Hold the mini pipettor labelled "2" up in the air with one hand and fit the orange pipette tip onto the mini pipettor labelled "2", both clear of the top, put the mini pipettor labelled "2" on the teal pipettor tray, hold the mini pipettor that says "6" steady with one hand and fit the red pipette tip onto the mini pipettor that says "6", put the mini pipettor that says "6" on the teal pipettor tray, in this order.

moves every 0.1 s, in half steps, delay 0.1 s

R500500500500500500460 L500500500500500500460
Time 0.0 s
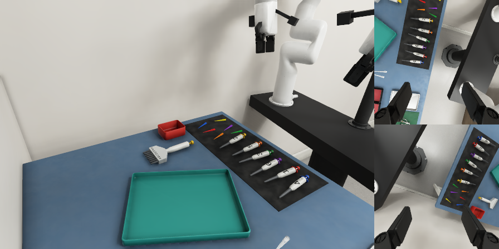C529 R571549474509597476441486421089e638493567 L597542384487594532572487568089e709495384

R494504499500504500460 L496504503500496500460
R483512493499510502460 L489508508497492501460
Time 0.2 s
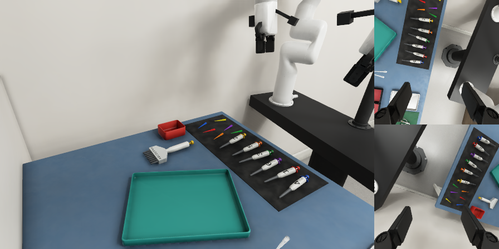C529 R570549474509597476440486421076e638493567 L596542384487594532572487568080e709495384

R466524488498518503460 L477520517495484502460
R447536480495526504465 L464532528489474503469
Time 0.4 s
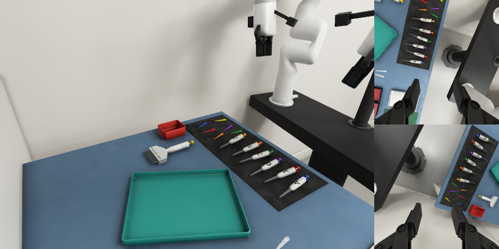C529 R568551473507597476436486424037e637492565 L595543385485594530569488571042e708495384

R433544476495536504500 L453542535486466504500
R424550471494542506500 L447546541484460505500
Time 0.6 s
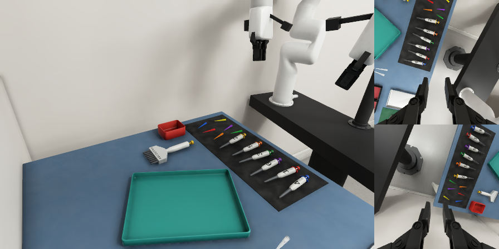C529 R562555470503596474429484432022e635492562 L590547388482595525561491579032e708494386

R423552470494544506500 L444548542484458505500
R420552471493544508500 L447550541484456507500
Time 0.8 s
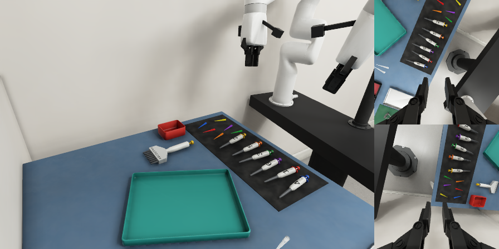C529 R555560468498596472420482442022e633491558 L585551392478596517550496586032e706493388

R418554470493546508500 L446550543485456510500
R419554469493546508500 L448552544485458510500
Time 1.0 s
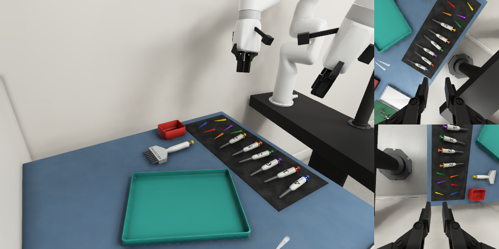C529 R547565465492595471413479455022e629490554 L580556396474596509537501593032e703493390

R419552469493546508500 L445552545487458511500
R418552470493546508500 L447556546488458514500
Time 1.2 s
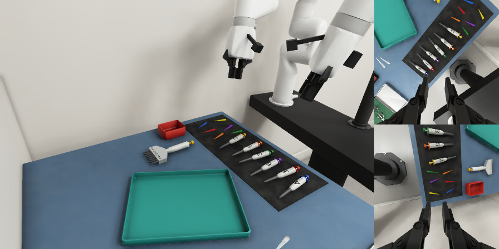C529 R540570462486595471408477468022e625490549 L575561400471596501525506597032e699492393

R418552470493546508500 L448556544488456516500
R421554470493544508500 L450556545488458518500
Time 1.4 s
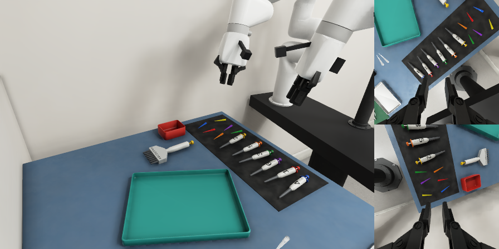C529 R532575459480594472405475482022e620491544 L571565404467594493511511599032e695491395

R426548472493540508500 L450558548489458519500
R441540478496532507500 L452558549492460523500
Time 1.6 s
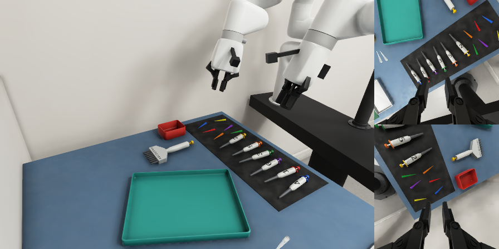C529 R525580457475593474404473496022e615492540 L566571408463592485497515599032e689490398

R458524486496522507500 L457558549493462526500
R475514491497514505500 L459558548493464528500
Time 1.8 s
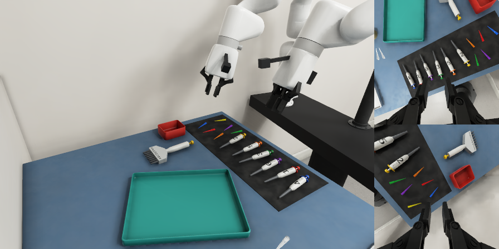C529 R521582455471592475404471504022e612493537 L562576412459589478483516597032e683490399

R489506496 L463558550494466531500
L465556547495468534500
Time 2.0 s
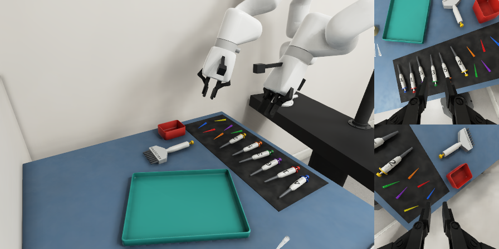C529 R519583455470592475405470507022e611494536 L558582417454584472471516594032e677491400

R498500499500500500500 L467556546496470537500
L468556544496472537500
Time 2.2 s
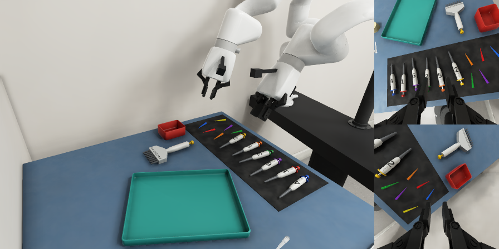C529 R519583455469592475405470507022e611494536 L555587421448578466460514591032e670492401

L470554545496472537500
L470554545496472537500
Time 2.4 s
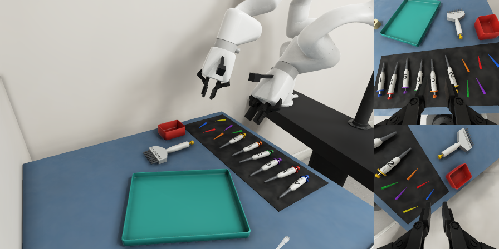C529 R519583455470592475405470507022e611494536 L552592425443572460451510587032e663494403

L474548543497474535500
L479540534496478528500
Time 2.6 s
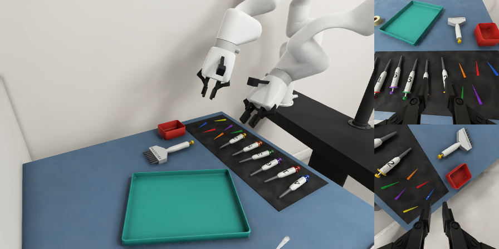C529 R519583455470592475405470507022e611494536 L550597429440565454443504582032e656497406

L484526521496486519500
L490516513499492511500
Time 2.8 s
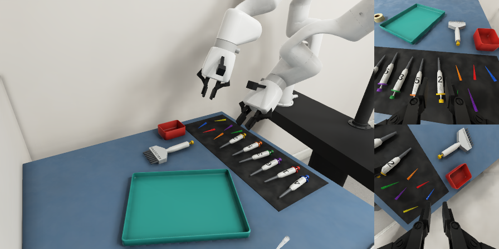C529 R519583455470592475405470507022e611494536 L548600431438561450438501578032e652500408

hold
hold
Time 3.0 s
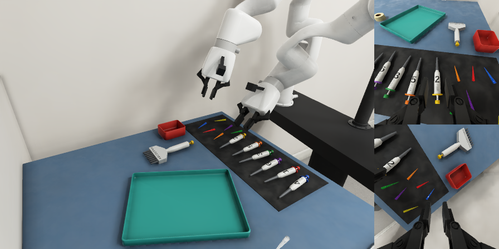C529 R519583455470592475405470507022e611494536 L548601432438559449437500578032e651501409

hold
L495514497
L489528491
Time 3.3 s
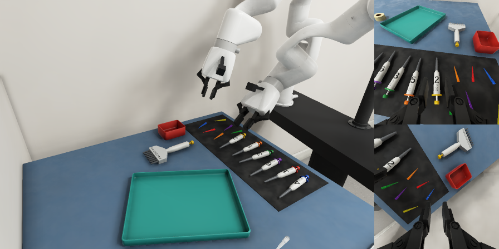C529 R519583455470592475405470507022e611494536 L548601432437559449437500578032e650501409

R500500500 L483544486
L479548484499500502500
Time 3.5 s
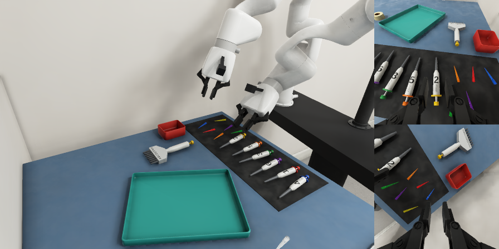C529 R519583455470592475405470507022e611494536 L547604431438560449437500578032e648502409

L485540489
L490526492
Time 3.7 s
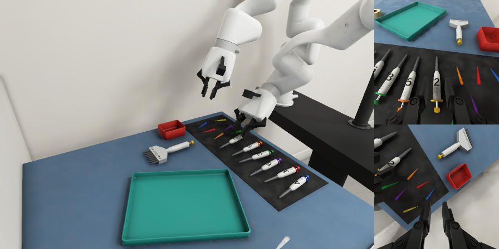C529 R519583455470592475405470507022e611494536 L544608430437559449437500578032e644505410

L497508498
hold
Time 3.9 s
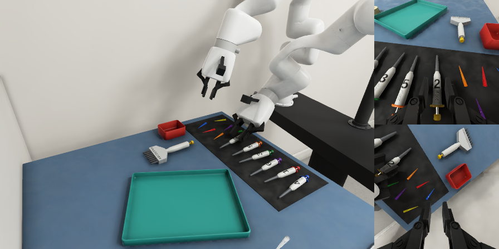C529 R519583455470592475405470507022e611494536 L544610429437559449437500578032e644505410

hold
hold
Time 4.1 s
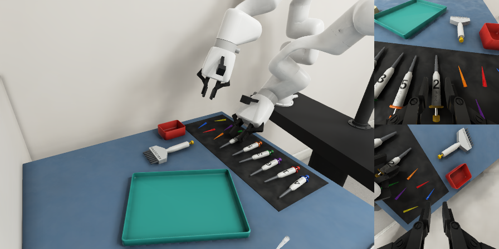C529 R519583455470592475405470507022e611494536 L544611429437559449437500578032e644505410

L500500500500500500468
hold
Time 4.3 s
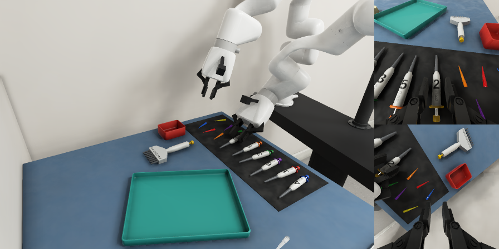C529 R519583455470592475405470507022e611494536 L544611429437559449437500578031e644505410

hold
hold
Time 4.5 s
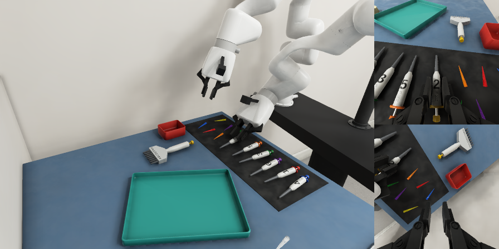C529 R519583455470592475405470507022e611494536 L544611429437559449437500578015e644505410

hold
hold
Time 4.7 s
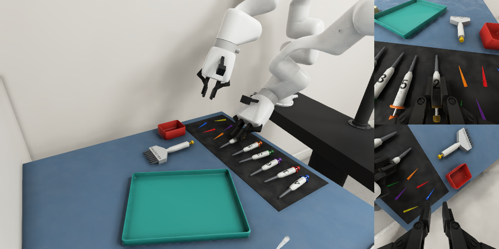C529 R519583455470592475405470507022e611494536 L544611429437559449437500578015e644505410

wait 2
R504504497496504500500 L500486500
R507508495491508500500 L499468497503500499500
R516516488484514500500 L492438489511496501500
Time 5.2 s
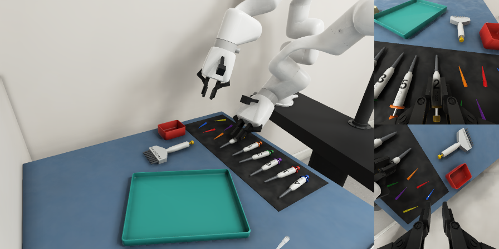C529 R519583454469592474405471509022e611494536 L544610429437559449437500578015e645504410

R519520483478518502500 L488424477520492502500
R524526481472522501500 L480426461530490503500
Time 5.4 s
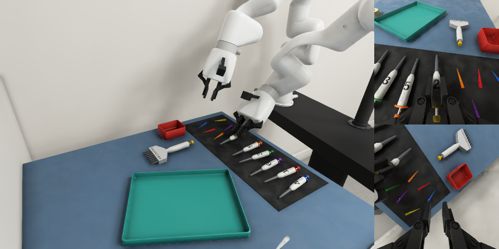C529 R521585453468590470405471515022e612493536 L543604428437560450436497577015e649501407

R524530481469526501500 L476438457539488504500
R528530479468528500500 L474450451543486506500
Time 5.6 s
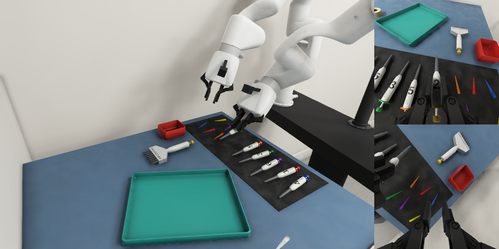C529 R523587452466587465407473524022e612493536 L542597425438564455434489574015e653499404

R529532477468528500500 L474454451544486507500
R529530477466528499500 L475456454544488507500
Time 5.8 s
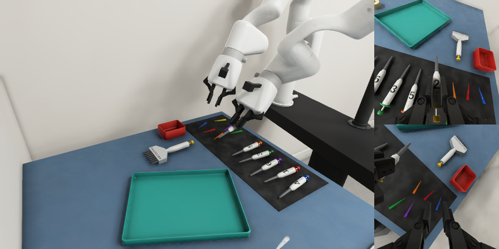C529 R526590450462583460410476535022e612494535 L539592420439569461430477568015e656497401

R525530480467528502500 L476458452543488506500
R524530481467528502500 L473458453543486506500
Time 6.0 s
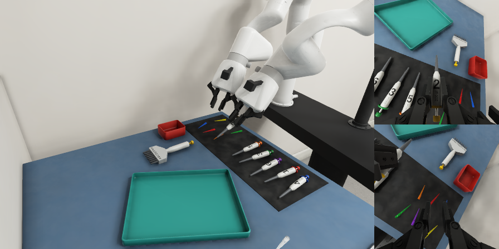C529 R528592447459579454413481546022e611494533 L537588416439573468428467561015e658496399

R527532481467528502500 L473456453544486507500
R522530480468528500500 L473456453544486507500
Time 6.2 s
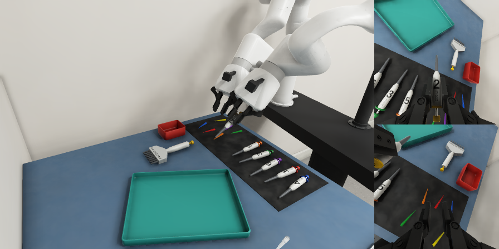C529 R531595446454574450418485555022e608496531 L535584412439575475426458553015e659495397

R525530480468526500500 L473454453544488507500
R520524481474522501500 L476456457540490506500
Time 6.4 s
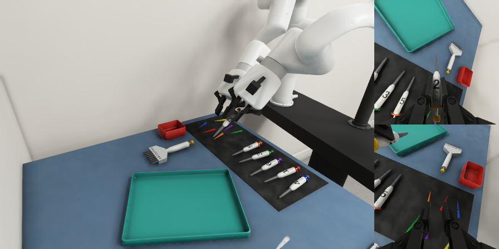C529 R533598444450569447423492563022e605498528 L532580408439577483425450543015e661495395

R516520488481518501500 L479464461534490505500
R510512490487510502500 L484470471527492506500
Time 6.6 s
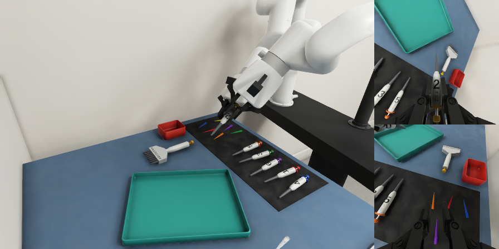C529 R535600443446564446428497569022e603500525 L530576404438578491425444534015e661495394

R506506497493506501500 L487478479520492505500
R500504500 L490484485514494503500
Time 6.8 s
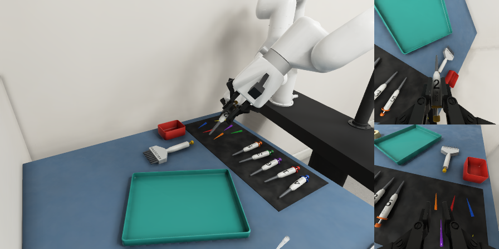C529 R536601442444562445430499571022e602501523 L529573401437577496425440527015e662495393

R500500500 L493490487511496501500
hold
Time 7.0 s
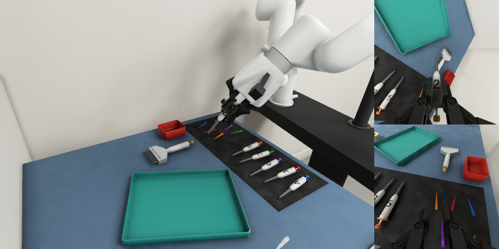C529 R536601442443561445431500572022e602501523 L528572400436577498425438523015e662495392

L499498497
R500500500
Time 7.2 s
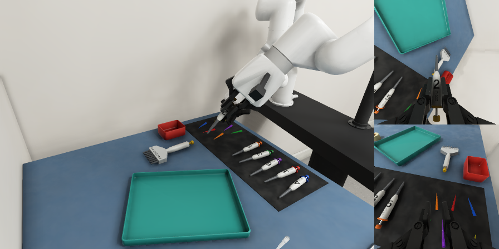C529 R536601442443561445431500572022e602501523 L528571399436577499425438521015e662495392

hold
L500500500
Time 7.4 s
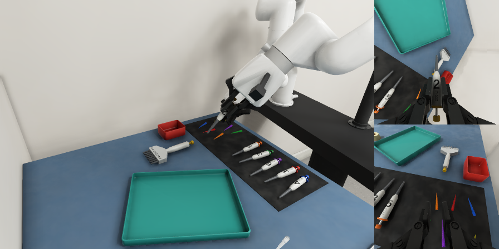C529 R536601442443562445431500572022e602501523 L528571399436577499425438521015e662495392

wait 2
R494512494
R488526489
